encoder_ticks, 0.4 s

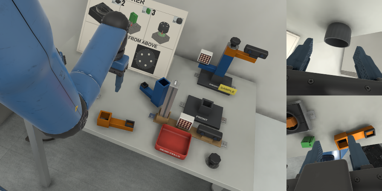R joints -12 16 84 0 -100 5, 522 -120 932, 0 0 -100, 12 -99 0, 52. L joints -27 7 72 -45 -67 88, 539 149 868, 52 47 -71, -72 69 -7, 80. Torso joints 815. Base. Camera -24 -408 1529, 67 20 -71, 44 -88 17
1908,2226,3000,2046,915,2110,52,1746,2124,2872,1534,1281,3048,80,815,0,0,2048

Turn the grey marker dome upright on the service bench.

1908,2226,3000,2046,915,2110,52,1746,2120,2868,1523,1286,2997,80,815,0,0,2048
